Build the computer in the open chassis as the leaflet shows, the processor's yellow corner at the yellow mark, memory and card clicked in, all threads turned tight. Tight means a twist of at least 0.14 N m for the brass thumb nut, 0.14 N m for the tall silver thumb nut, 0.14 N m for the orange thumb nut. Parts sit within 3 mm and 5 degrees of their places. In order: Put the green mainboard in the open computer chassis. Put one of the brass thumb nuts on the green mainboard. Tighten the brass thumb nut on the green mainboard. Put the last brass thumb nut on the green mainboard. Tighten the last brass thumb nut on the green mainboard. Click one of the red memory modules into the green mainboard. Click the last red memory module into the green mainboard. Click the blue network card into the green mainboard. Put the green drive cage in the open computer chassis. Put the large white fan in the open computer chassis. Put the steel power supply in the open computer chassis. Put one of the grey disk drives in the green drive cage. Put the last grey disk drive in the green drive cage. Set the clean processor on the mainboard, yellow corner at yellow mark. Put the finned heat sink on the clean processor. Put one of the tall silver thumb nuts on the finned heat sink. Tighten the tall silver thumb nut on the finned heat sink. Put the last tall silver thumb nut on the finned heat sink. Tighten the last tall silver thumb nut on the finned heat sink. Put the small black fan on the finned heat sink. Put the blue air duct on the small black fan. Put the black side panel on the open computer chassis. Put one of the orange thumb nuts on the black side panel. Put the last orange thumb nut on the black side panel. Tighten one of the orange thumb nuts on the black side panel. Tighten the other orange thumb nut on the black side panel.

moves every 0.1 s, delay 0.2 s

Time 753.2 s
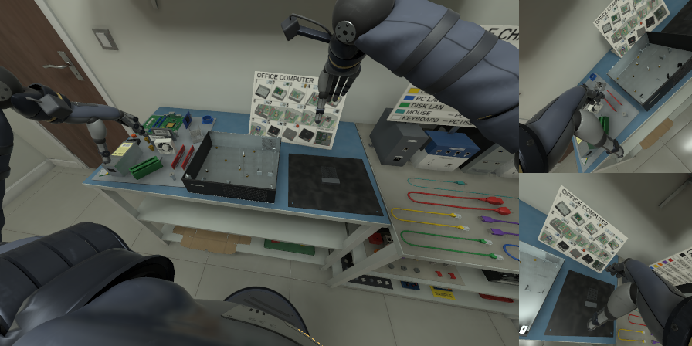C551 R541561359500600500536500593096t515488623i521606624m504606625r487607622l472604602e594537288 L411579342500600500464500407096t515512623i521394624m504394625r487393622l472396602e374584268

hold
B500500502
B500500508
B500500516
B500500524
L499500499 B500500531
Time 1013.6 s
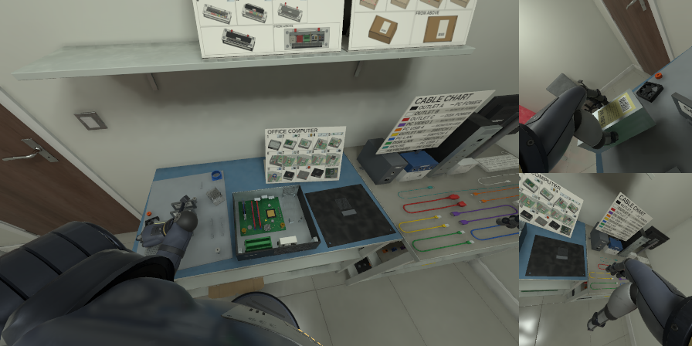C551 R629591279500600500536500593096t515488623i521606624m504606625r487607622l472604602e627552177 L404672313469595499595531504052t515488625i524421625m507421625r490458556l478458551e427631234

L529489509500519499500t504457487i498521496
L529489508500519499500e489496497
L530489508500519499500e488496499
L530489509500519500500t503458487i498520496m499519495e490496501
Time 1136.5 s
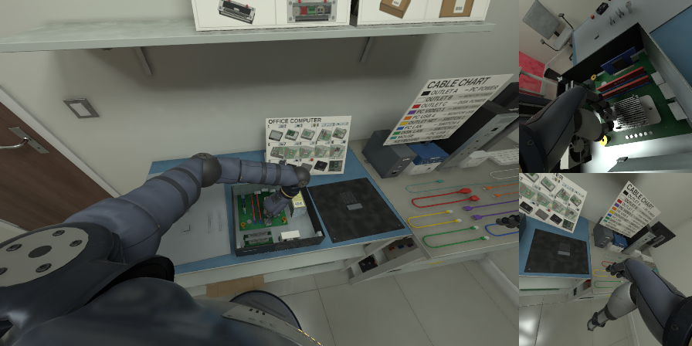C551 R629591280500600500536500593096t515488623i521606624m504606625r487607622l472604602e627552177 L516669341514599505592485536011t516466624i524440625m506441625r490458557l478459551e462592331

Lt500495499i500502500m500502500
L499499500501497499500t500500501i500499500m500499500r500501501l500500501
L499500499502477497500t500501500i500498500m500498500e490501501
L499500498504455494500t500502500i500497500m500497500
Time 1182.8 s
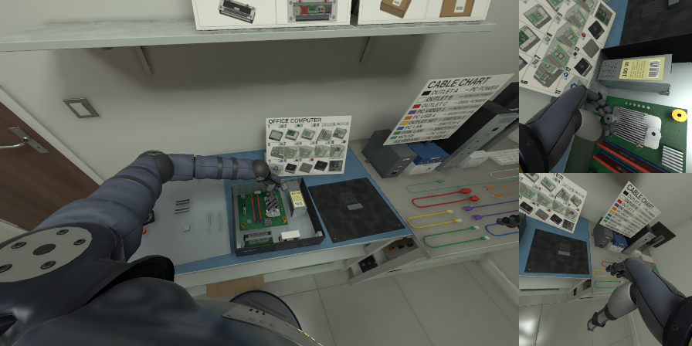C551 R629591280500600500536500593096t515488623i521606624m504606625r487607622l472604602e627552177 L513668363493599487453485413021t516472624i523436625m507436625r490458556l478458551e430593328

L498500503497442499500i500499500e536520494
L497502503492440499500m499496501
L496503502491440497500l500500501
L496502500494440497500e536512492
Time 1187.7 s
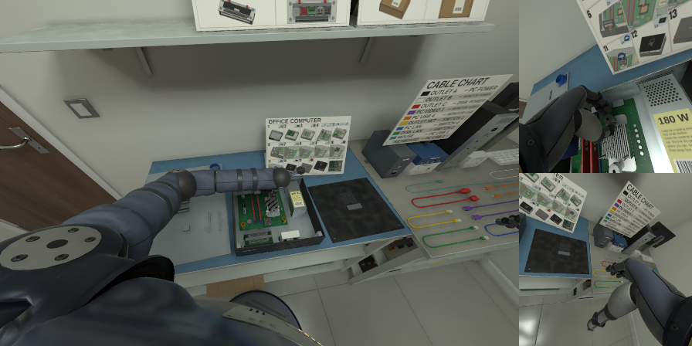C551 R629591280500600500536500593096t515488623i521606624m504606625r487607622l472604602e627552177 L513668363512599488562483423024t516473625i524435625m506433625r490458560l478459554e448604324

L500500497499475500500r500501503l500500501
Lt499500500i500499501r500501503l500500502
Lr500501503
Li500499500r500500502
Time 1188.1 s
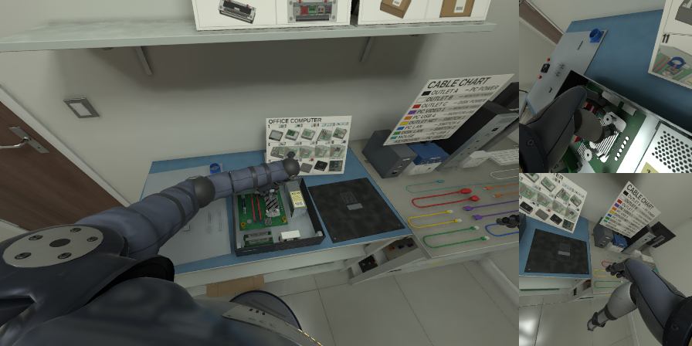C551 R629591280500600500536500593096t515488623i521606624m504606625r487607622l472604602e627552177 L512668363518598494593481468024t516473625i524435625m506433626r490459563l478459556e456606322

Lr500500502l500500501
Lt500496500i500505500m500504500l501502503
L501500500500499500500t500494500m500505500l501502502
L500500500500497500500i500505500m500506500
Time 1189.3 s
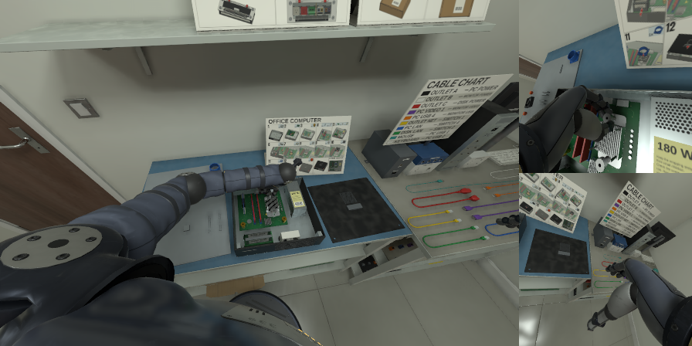C551 R629591280500600500536500593096t515488623i521606624m504606625r487607622l472604602e627552177 L513669362509599487556484418010t516466623i523441625m507440624r490460562l479460556e445603325

L500499502501559501500t501475490i497511496m500511495l500500498e464476508
L501499503493557501500t500479492i497510497m500509496r500499497l500499498e476469512
L501499503491552503500t500482493i498509497m500508496l500499498
L502500503493546503500t500484494i498508497m500507497r500499498e499475511
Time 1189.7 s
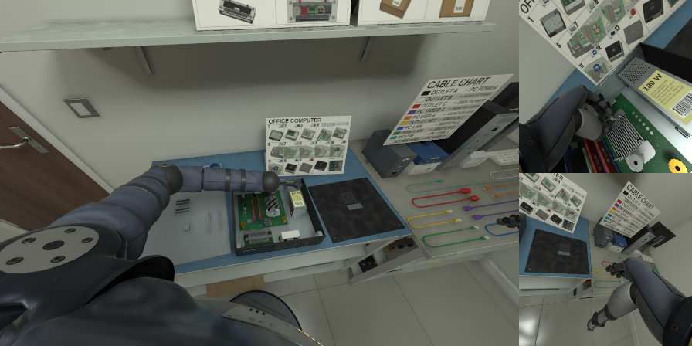C551 R629591280500600500536500593096t515488623i521606624m504606625r487607622l472604602e627552177 L513668362495599489473489404010t516465623i524441625m506440625r490460559l479460553e431592329

L502500502495543503500t499485495r500499498l500499499
L501499501498541501500t499485495i498506498m500505498l500499499
L501499500500540499500t498484495i499507498r500499499
L500499500501538497500t499482494m500506498r500498499
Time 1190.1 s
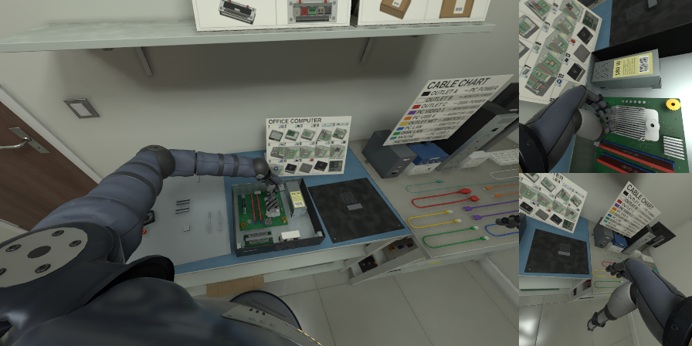C551 R629591280500600500536500593096t515488623i521606624m504606625r487607622l472604602e627552177 L513669362482598488420478445011t516467624i523441625m506441624r490459557l478459551e432585333

L500499500501524497500t499481493i499508497m500507497
L501499501
L501499501500502500500t498483494i498508497m500506497
Lt497484494
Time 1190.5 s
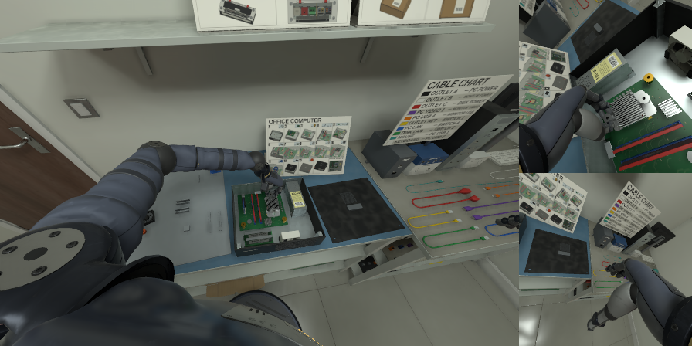C551 R629591280500600500536500593096t515488623i521606624m504606625r487607622l472604602e627552177 L513669362481598497403481483011t517467624i524441625m506441624r490457556l478458551e432584333

hold
Lt498487496i499506498m500505498
Lt499496499i500502500m500502500
L501500501500497500500t500501500i500499500m500499500
L501500501500483502500t500502500i500498500m500498500
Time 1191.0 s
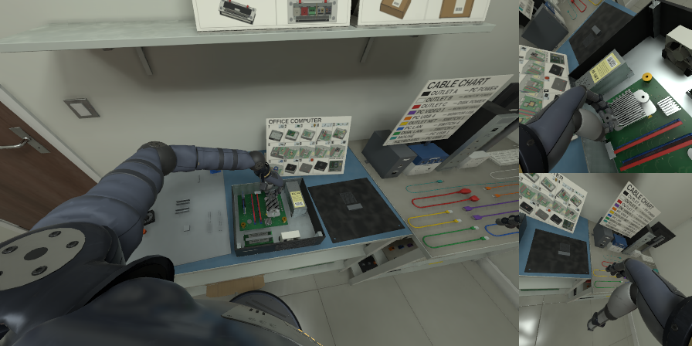C551 R629591280500600500536500593096t515488623i521606624m504606625r487607622l472604602e627552177 L513669362481598497403481484011t517467624i523440625m506441624r490457556l478458551e432584333

L500500502499468503500t500502500i500496500m500496500
L500500502499461502500t500503500i500496500m500496500
L499500501502459499500
L498500500504458496500
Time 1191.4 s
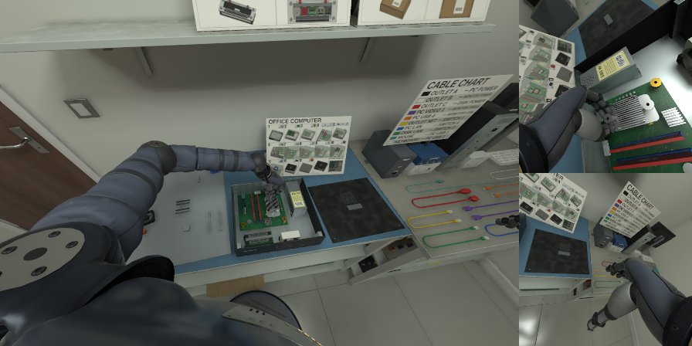C551 R629591280500600500536500593096t515488623i521606624m504606625r487607622l472604602e627552177 L513669363481598490414478454018t517471625i524437625m506438625r490457556l478458551e432585333

L498500499506456495500m500499500
L498500498509453496500m500499500r500501502l500501501
L499500499509449497500t499500500i500499500m500498500r500502504l500502504
L499499502503445499500r500502504e529523494
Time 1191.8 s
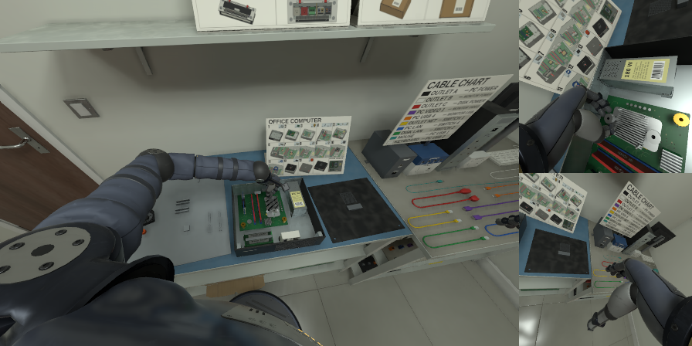C551 R629591280500600500536500593096t515488623i521606624m504606625r487607622l472604602e627552177 L513669362494599488458486410022t517472624i524435625m506436625r490457556l478458551e431593329

L498500504496441499500m500496501r500500502l501501502
L497502503492440498500r500500501l501500501e537515495
L496503502491440496500m500496501
L498501500494440497500r500501501
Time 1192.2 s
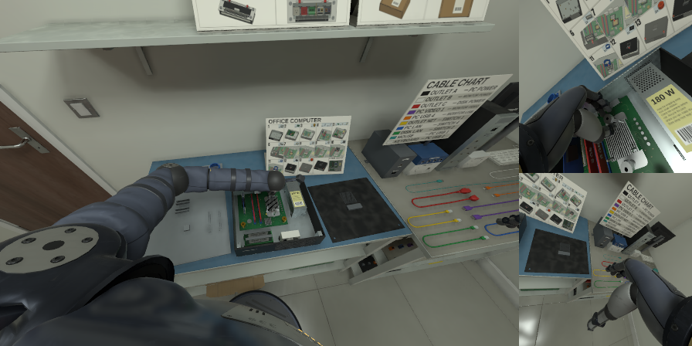C551 R629591280500600500536500593096t515488623i521606624m504606625r487607622l472604602e627552177 L513668363506599490538488408022t516472624i524434625m506436625r490458560l478460554e444601326

L499500497497446499500m500501500r500500502l500500502e533509492
L500500496499468500500m500501500r500500502
Lt499500500r500500502
L500501500500499500500r500500502l500500502
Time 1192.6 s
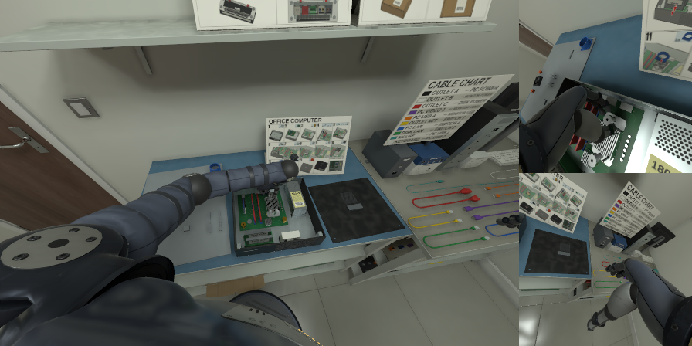C551 R629591280500600500536500593096t515488623i521606624m504606625r487607622l472604602e627552177 L513668363518598493592481465024t516472624i524434625m506434625r490459561l478460556e456605323

hold
L500500500500500500500t500495500i500504500m500505500r500501503l501501503
L500499500500499500500t500495500
L500499500500498500500t500495500i500505500m500505500
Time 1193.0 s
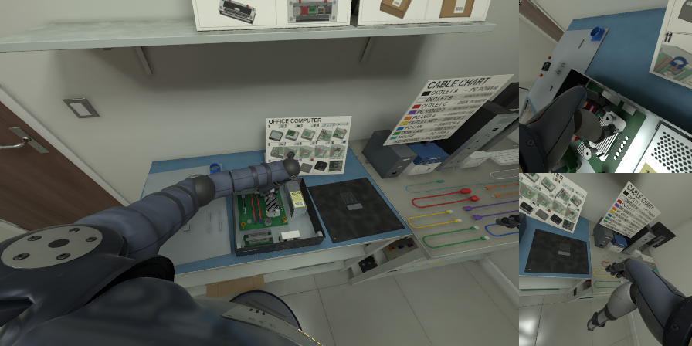C551 R629591280500600500536500593096t515488623i521606624m504606625r487607622l472604602e627552177 L513669362518598494593481468023t515472624i524434625m506434625r490459564l478460558e457605323

L500500501500498500500t500496498i500501499m500501499
L499500501500505500500t502483494i499507498m500507497r499500498l500499498
L500500502500527500500t503472488i498511495m499512494r500500497l500500497
L500500502501548501500t504468486i498514495m499514493r500500497l501500497e472491508
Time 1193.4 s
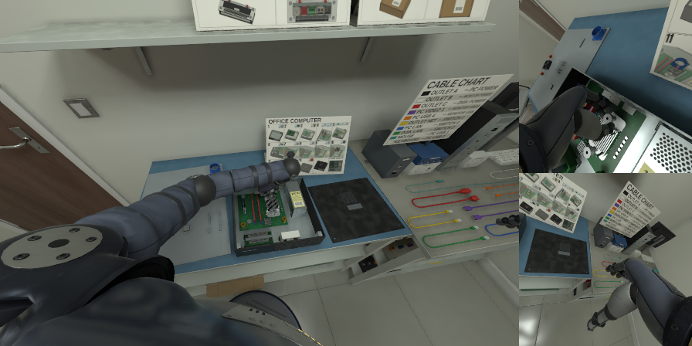C551 R629591280500600500536500593096t515488623i521606624m504606625r487607622l472604602e627552177 L513668363518598494593481470015t515469624i524439625m506439625r490460566l479461560e456605323

L500499502504558503500t504464483i497515494m499515492r500500497l501500497
L501499502506560504500t504464482i497515494m500515492r500500497
L500499501508560503500i497516494m500516492r500500497l500500498e462482508
L500499501507560501500t503467484i498516494m500515493r500500497l500500498
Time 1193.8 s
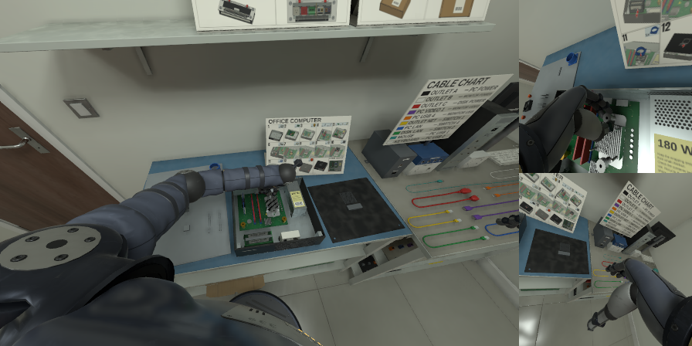C551 R629591280500600500536500593096t515488623i521606624m504606625r487607622l472604602e627552177 L513669362508599487552485416010t516465623i523441624m505441624r490460562l479461556e444601326

L501499503500558501500t501470486i498514494m499514493l500500498
L502499503493556502500t500476490i498511496m499511495r500499497l500499498e480469512
L502499503492551503500t499480492i498509497m499509496l500499498
L502500503493546504500t499482493i498508497m499508496
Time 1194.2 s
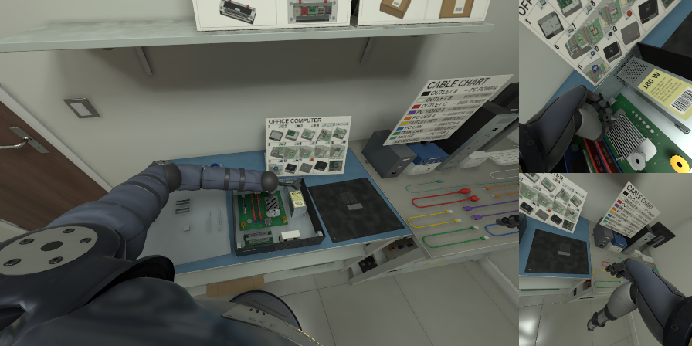C551 R629591280500600500536500593096t515488623i521606624m504606625r487607622l472604602e627552177 L513669362495599489469488406010t517465623i524441624m507441625r490460559l479461553e432591330

L502500502495543503500t498484495i498506498m499507497r499499499l500499499
L502499501498541500500t498484495m500506498l500499499e505486507
L501499500500539498500t498481493i499507498m500506497r499498499
L500499500501535497500l500499499
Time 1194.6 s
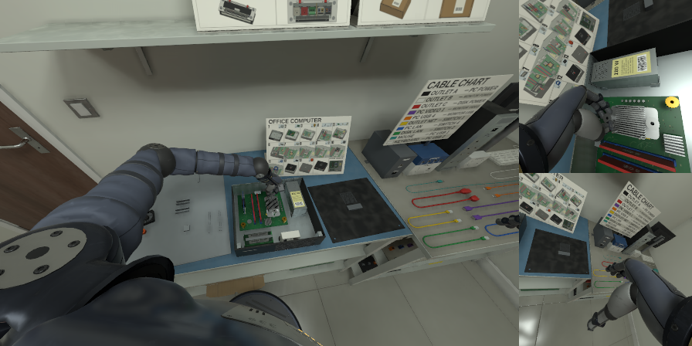C551 R629591280500600500536500593096t515488623i521606624m504606625r487607622l472604602e627552177 L513669362481598488418478447011t517467624i523441624m505442624r490459557l478459552e432583334

L501499501501522498500t498482493i499507498m500506497
L501499501
Lt497481493i498508497m500507497
hold
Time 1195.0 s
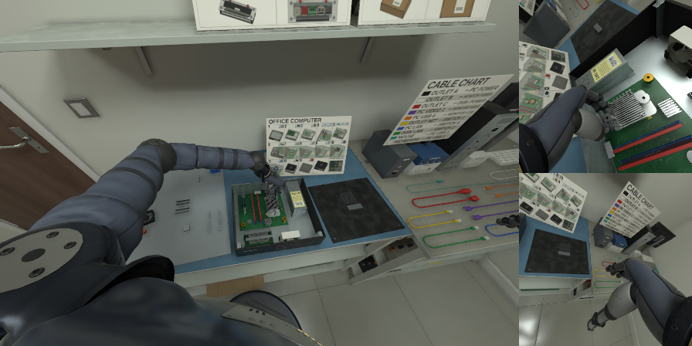C551 R629591280500600500536500593096t515488623i521606624m504606625r487607622l472604602e627552177 L513669362481598497403480483011t517466624i524440625m506441624r490457556l478458551e433583334

Lt498486495i499506498m500505498
Lt499496499i500502500m500502500
L501500501500496500500t500501500i500499500m500499500
L501500502500482501500t500502500i500498500m500498500
L500500502499468503500t500502500i500496500m500496500
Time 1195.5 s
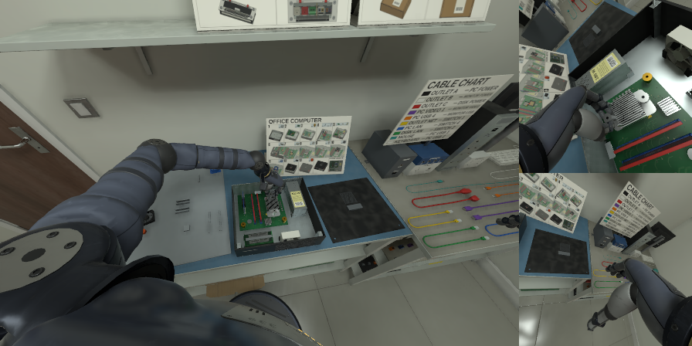C551 R629591280500600500536500593096t515488623i521606624m504606625r487607622l472604602e627552177 L513669362481598496404481481013t517468624i524440625m506441625r490457556l478458551e433583334

L500500502500461502500t500502500i500496500m500496500
L500500501502458499500t500502499
L499500500504457496500i500499500
L498500499506456495500
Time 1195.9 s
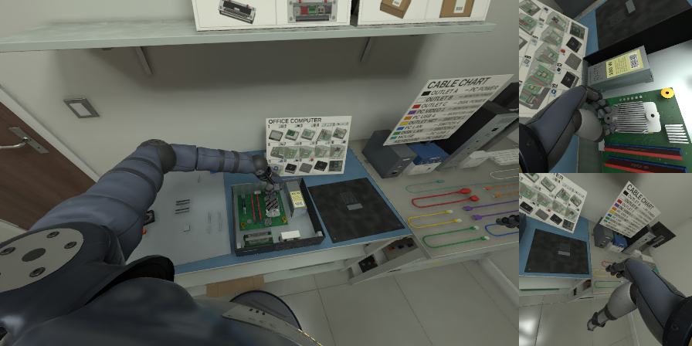C551 R629591280500600500536500593096t515488623i521606624m504606625r487607622l472604602e627552177 L513669363484598487428479434021t517472624i524435625m506436625r490457556l478458551e432584333

L498500498509453496500
L499500499509449497500m500499500r500500501l500500501
L498500502502444499500
L498500504495441499500m499497500e536518495
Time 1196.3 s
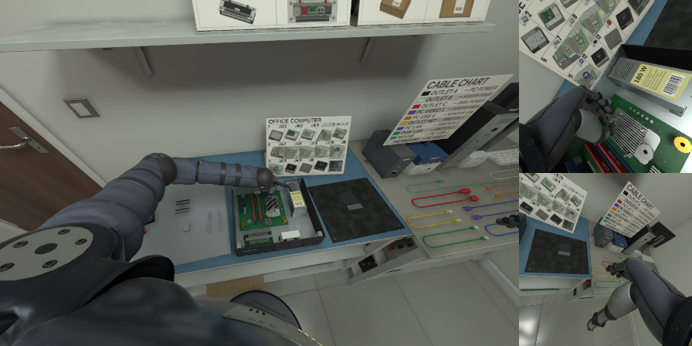C551 R629591280500600500536500593096t515488623i521606624m504606625r487607622l472604602e627552177 L513668362499600492487492401021t517472623i524435625m506438624r490457556l478458551e434594329

L496502503492440498500m499497500e536514495
L496502502492440496500m499496501e534513494
L498501499495440497500t500500501m500498501r500501501l501501501e534512492
L499500497498448499500m501500500
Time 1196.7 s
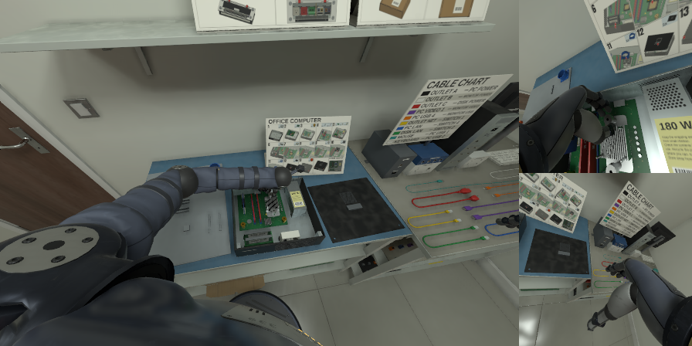C551 R629591280500600500536500593096t515488623i521606624m504606625r487607622l472604602e627552177 L513668363513599488567483428022t517472624i524435625m505435624r490457557l478458552e448602326

L500500497499470500500
Lt499500500r500500502l500500502
Li500499500r500500503l501501504
Lm500500501r500500504l500501503
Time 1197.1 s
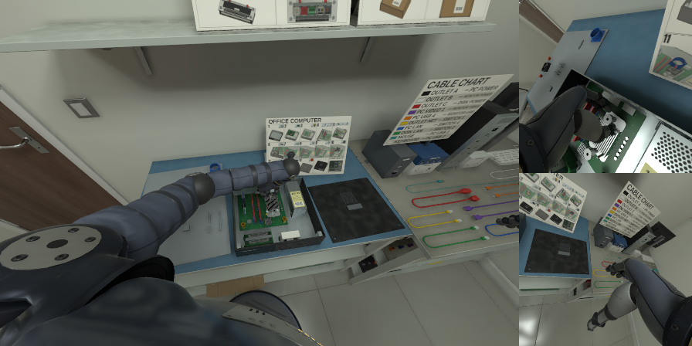C551 R629591280500600500536500593096t515488623i521606624m504606625r487607622l472604602e627552177 L512668363518598494593481469022t517472624i524435625m506434625r490458558l478459553e456604324

Lm500499501r500500504l500500503
Lt499498500m500500501r500501505l501501504
L501500499500499500500t499495500i500503500m500505500
L501500500500498500500l501501502
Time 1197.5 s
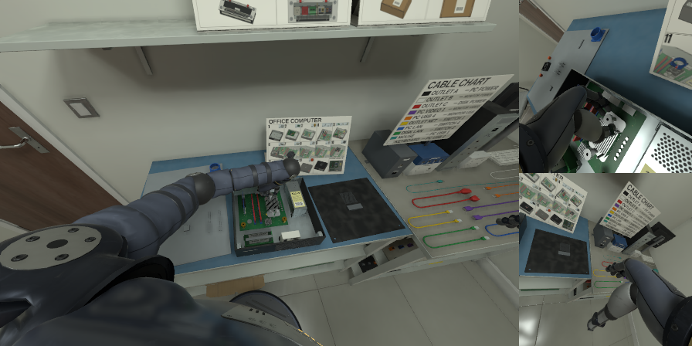C551 R629591280500600500536500593096t515488623i521606624m504606625r487607622l472604602e627552177 L513668363518598494593481468023t516472624i524434625m506434626r490459563l478460557e456604324

L500500500500498500500t500495500i500504501m500505500
L499500500500500500500t500501500i500504501
L499501501500518500500t500496499i500500499m500502499
L500501502500542500500t502481494i499506497m500509496r500500498l500500498
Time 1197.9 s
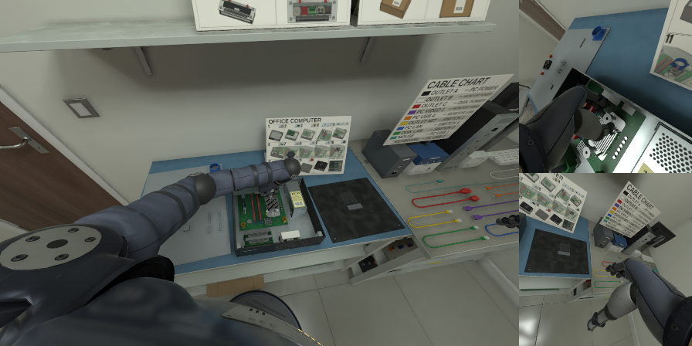C551 R629591280500600500536500593096t515488623i521606624m504606625r487607622l472604602e627552177 L513668363518598494594481470016t515469625i524438626m506438626r490459566l479461559e457604324

L501500501502555502500t503469487i498512495m499513493r500500497e469488509
L501499501505559504500t503468485i498513495m499515492l501500497
L501499501508559504500t502470486r500500497e465483508
L500499501509559502500t501472487m500513494r500500497l501499497
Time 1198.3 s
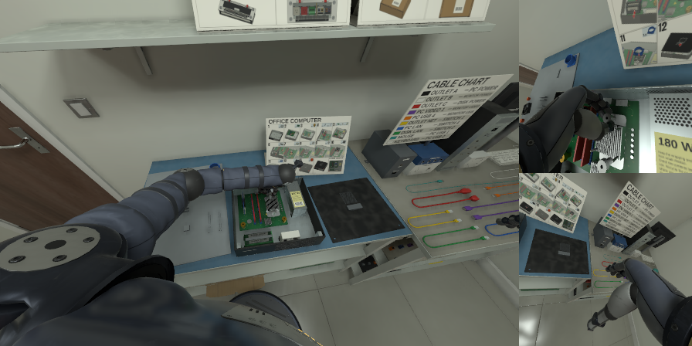C551 R629591280500600500536500593096t515488623i521606624m504606625r487607622l472604602e627552177 L513669362507599487550485414010t517465624i523441624m505441624r490459563l479461557e445601327

L500499502503558501500t501473488i498511496e464478507
L501499503494557501500t500475489i498510496m501512494r500500497l500500498
L501499504491553503500t499478491i498509497m501511495l500500498e487469512
L502499503493547503500t498480492m501510495r500499497l500500498e500471513
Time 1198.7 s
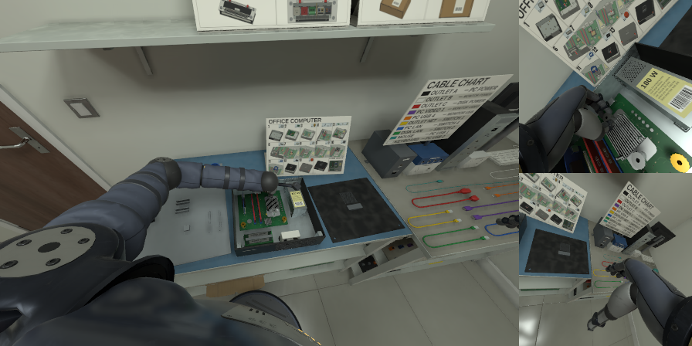C551 R629591280500600500536500593096t515488623i521606624m504606625r487607622l472604602e627552177 L513669362494599489467488407009t517465623i523440624m505441625r490459560l479460554e432591330

L503499502494543503500t498481493i499508497m500509496l500499498
L502499501497540502500t497482493i499507497m500508496r500499498
L501499500499539499500t497482493i499506498m500507497r500499499l500499499
L501499500500538498500i499505498l500499499
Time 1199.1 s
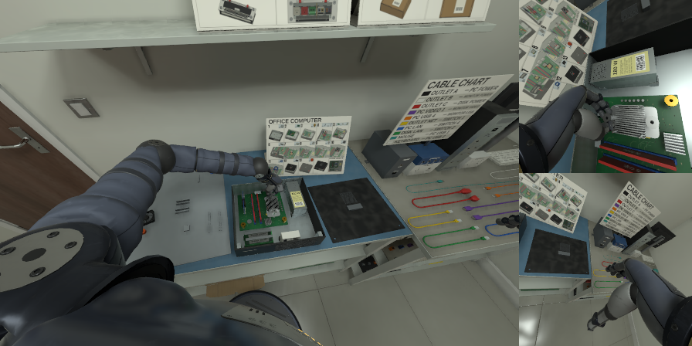C551 R629591280500600500536500593096t515488623i521606624m504606625r487607622l472604602e627552177 L513669362481598489417478448011t517466624i524441624m506441625r490459557l478460552e432582334

L501499501501527498500t498480492i499506498m500509496r499499499l500499499
L501499501500512498500t498478491i498508497m499510495r499499499
Lt498477490
L502499501500500500500t498476490i498509497m499511495
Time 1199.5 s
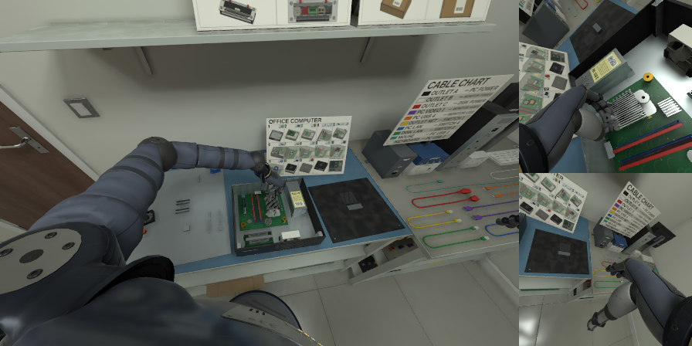C551 R629591280500600500536500593096t515488623i521606624m504606625r487607622l472604602e627552177 L513669362481598497403481484011t516466624i523440624m506441624r490458556l478458551e433582334

Lt499474488i499510496m500511495
Lt499473488i499511496m500512495
Lt499476490i499510497m500510496
Lt499489496i499504499m500505498
L501499501500499500500t500501500i499499500m500499500
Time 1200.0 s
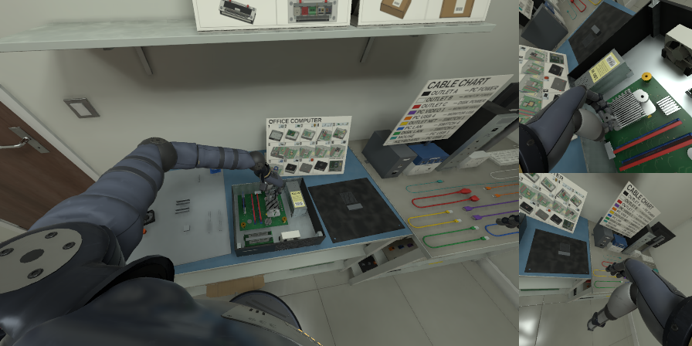C551 R629591280500600500536500593096t515488623i521606624m504606625r487607622l472604602e627552177 L513669362481598497403481484010t516466624i523441624m505441624r489457556l478458551e433582334

L501499502500488501500t500501500i500498500m500498500
L501499502499473502500t500502500i500497500m500497500
L500499503499464503500t500502500i500496500m500497500
L499500501501461500500m500497500
L499500500503459497500t500500499i500499500
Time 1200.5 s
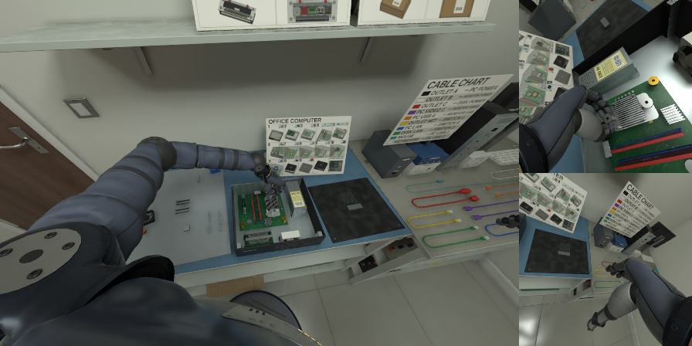C551 R629591280500600500536500593096t515488623i521606624m504606625r487607622l472604602e627552177 L513669363481598491411479459017t516470624i523438624m505439624r489457556l478458551e433581334

L499500499505458496500i500502500
L499500499507455496500i500503500
L499500498510452496500
L498500500506447498500
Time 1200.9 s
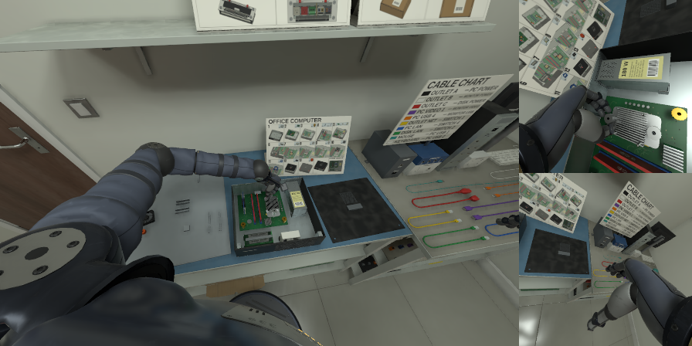C551 R629591280500600500536500593096t515488623i521606624m504606625r487607622l472604602e627552177 L513669363492599487451485414019t516471624i523437624m505437624r489457556l478458551e431588331

L498500503499443499500e533521495
L498501504493441499500m499498500
L497502502491440497500
L497502500493440496500e533513493
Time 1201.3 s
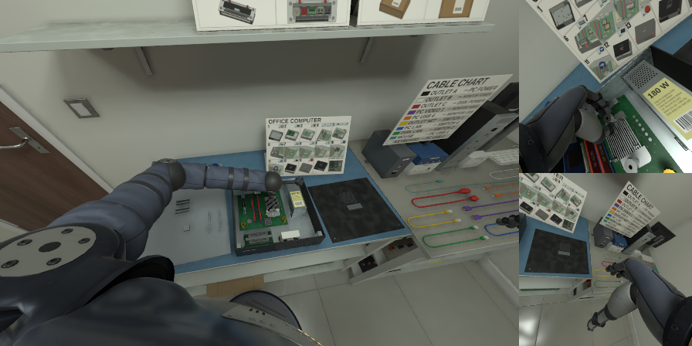C551 R629591280500600500536500593096t515488623i521606624m504606625r487607622l472604602e627552177 L513668363504599491527490404017t516470623i523438624m505438624r489457556l478458551e443598328

L498501498496441498500
L499500497498456500500
L500501497499480500500
L500500500500495500500t500500501
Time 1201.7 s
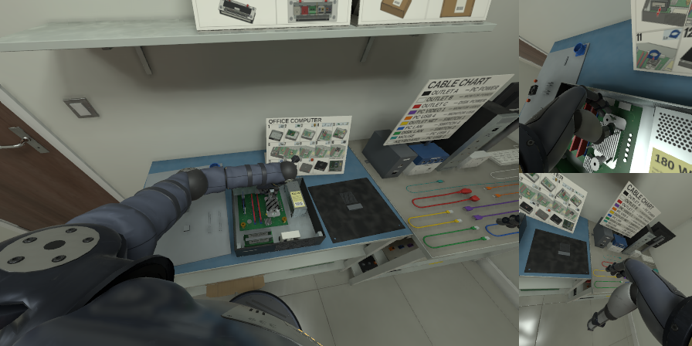C551 R629591280500600500536500593096t515488623i521606624m504606625r487607622l472604602e627552177 L513668363518598492589481460019t516471623i523438624m505436624r489457556l478458551e455603325

hold
Lt499501500i501497501m501499500r500501503l500501502
L500500500500500500500t499495500i501501501m502503501r501502510l501503509
L501500500500499500500t499495500
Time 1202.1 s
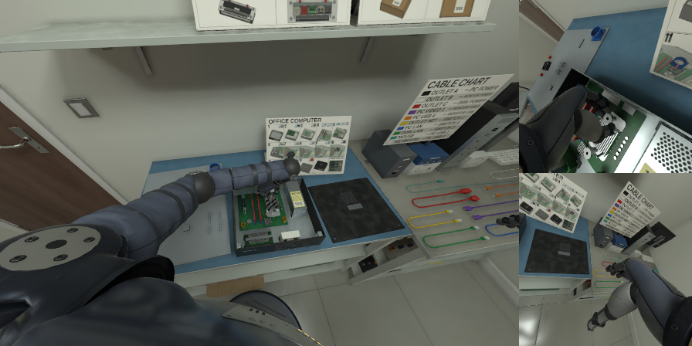C551 R629591280500600500536500593096t515488623i521606624m504606625r487607622l472604602e627552177 L513668362518598494593481469019t516471624i523438624m505436624r490457556l478458551e456604324

L500500500500498500500t499499500i500504500l501501506
Lt501493498i499503499m500502499
L500500501500515500500t502477491i498510496m499509495r500500498l500499498
L501500502500540500500t504464483i497515493m499515492r500500497l501500497e478491507
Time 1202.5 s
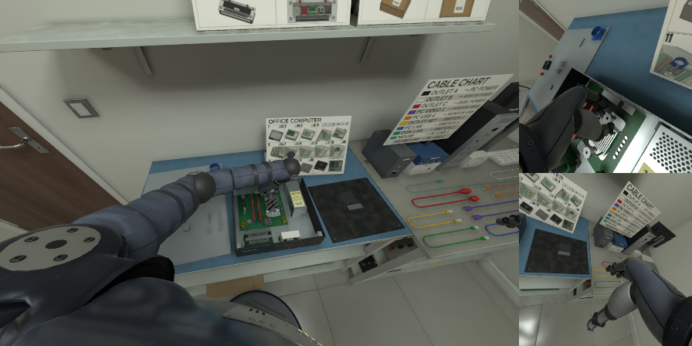C551 R629591280500600500536500593096t515488623i521606624m504606625r487607622l472604602e627552177 L513668363518598494594481471016t515470624i524439625m506438625r490459566l479461560e456604324

L500500502502555501500t505463482i497517493m499516492l501500497
L500499501505559503500t504464482i497517493m499517492r499500497l501500497e467485509
L500499501508560504500r499500497
L500499501509560503500t502466483m501515492l500500498e463482506
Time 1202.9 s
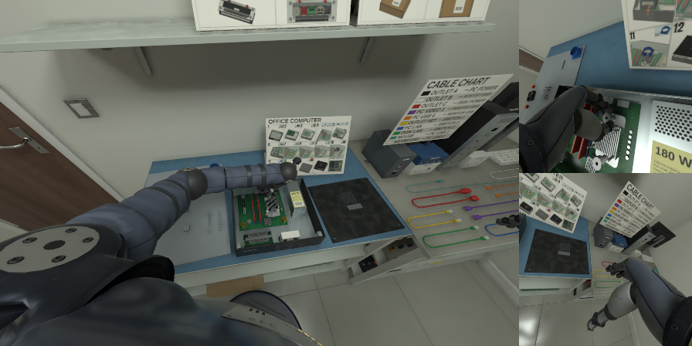C551 R629591280500600500536500593096t515488623i521606624m504606625r487607622l472604602e627552177 L513669363511599487561483422010t516465623i523441624m505440624r491459563l479461557e446599328

L500499502504558501500t501470485i498515494m502512493r500499497l500500498
L500499503495557501500t499474488i498513495m502511494l500500498e473473509
L501499504491553502500t498478491i498510496m500509495r500499497l500499498e486468513
L502500504493547503500t497481493m501508496l500499498e497472512
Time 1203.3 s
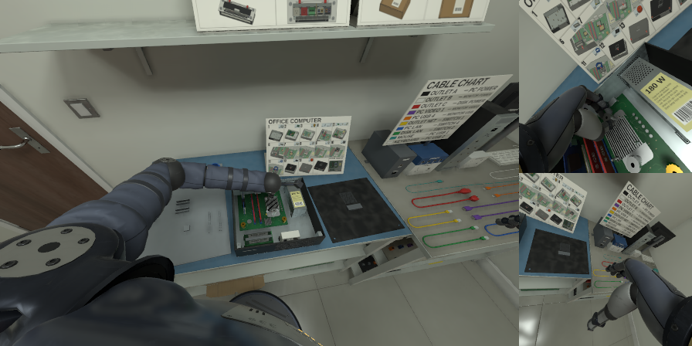C551 R629591280500600500536500593096t515488623i521606624m504606625r487607622l472604602e627552177 L513669362497600491479490403009t518464623i523441624m505440624r490459559l479461554e433591331

L502500503495542504500t497481493i499509497r500499498e505479509
L502499501497540502500t497481493i499508498m500506497l500499499
L501499501499539499500i499507498r500499499
L500499501500538498500l500499499
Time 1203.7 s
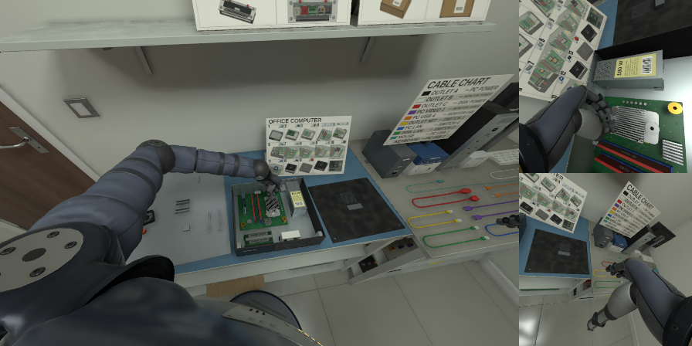C551 R629591280500600500536500593096t515488623i521606624m504606625r487607622l472604602e627552177 L513669362482598487423478440011t516467624i524442624m506441624r490458557l478460552e433581335

L501499501501530498500t499481493i498506498
L501499502501516498500
Lt498480492i498508497m500507497
hold
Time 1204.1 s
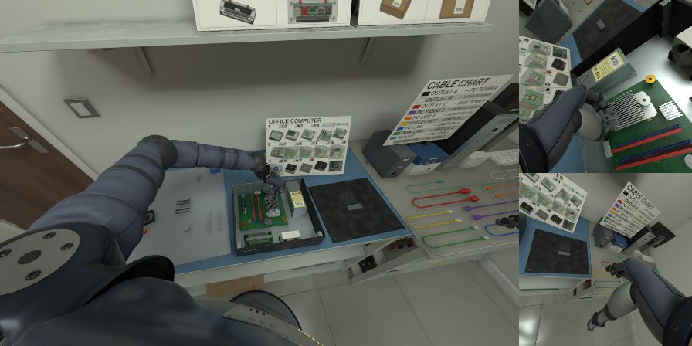C551 R629591280500600500536500593096t515488623i521606624m504606625r487607622l472604602e627552177 L513669362481598497404480482011t516466624i523441625m506440624r490457556l478459551e434581335

Lt498478491i499510496m500508496
Lt498488496i499505498m500504498
L501499502500500500500t500499500i500501500m500501500
L501500502500493501500t500501500i500498500m500499500
L501500502500478502500t500502500i500497500m500497500
L501500503499466503500t499503499i500496500m500496500
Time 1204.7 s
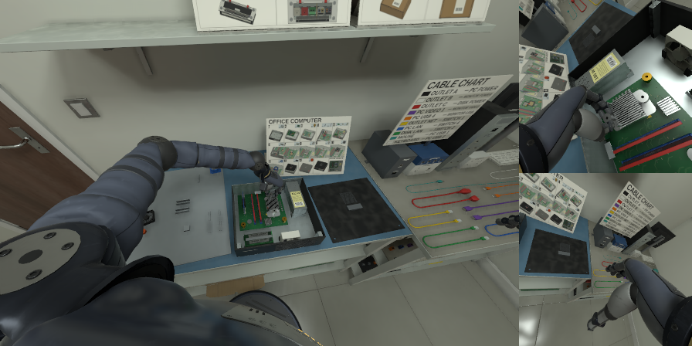C551 R629591280500600500536500593096t515488623i521606624m504606625r487607622l472604602e627552177 L513669362481598496404481482013t517467624i523440625m506440624r490457556l478458551e434581335

L500500502500461501500
L500500501502459498500
L498499500504459496500
L498499499507457496500
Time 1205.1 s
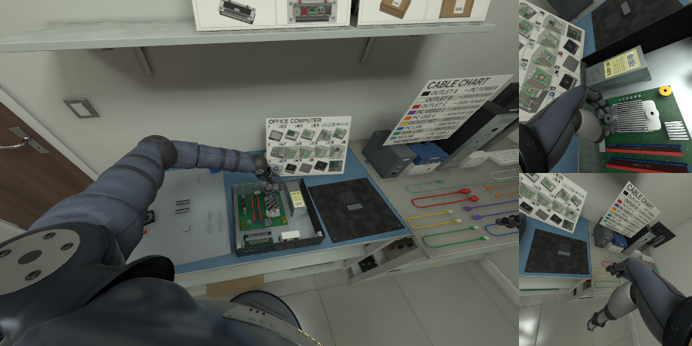C551 R629591280500600500536500593096t515488623i521606624m504606625r487607622l472604602e627552177 L513669363483598487424479438020t516472624i523436625m506436624r490457556l478458551e432582334

L499500498510453496500r500501501l500501501
L499500500509448497500t500501500i500499500m500499500r500502502
L498500503501444499500m500498500r500501502e529522494
L498501504494441499500t500501501m500497501r500500502l501500501
